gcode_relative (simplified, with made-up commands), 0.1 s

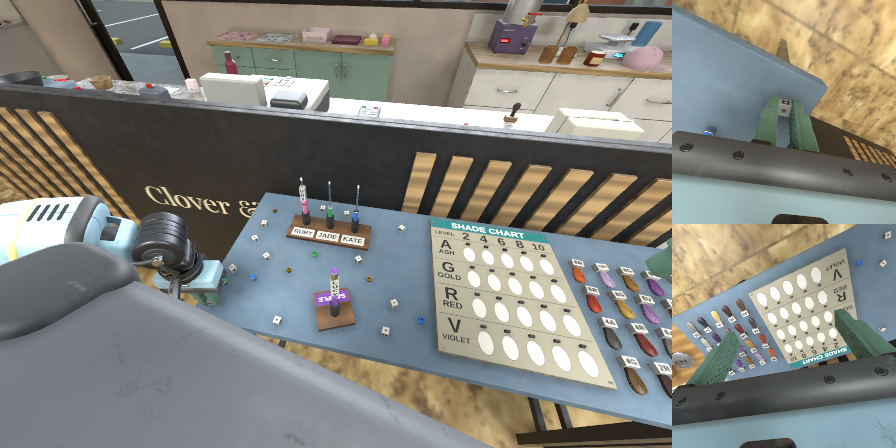R 399 -280 1180, 0 0 -100, 0 100 0, 110. L 271 387 865, 0 0 -100, -40 92 0, 14. Base. Head 22 47. Camera 145 30 1388, 63 26 -73, 38 -92 0

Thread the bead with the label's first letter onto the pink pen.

T2 G91 G1 X5.8 Y-0.9 Z13.0 A0.0 B0.0 C0.0 S9.7
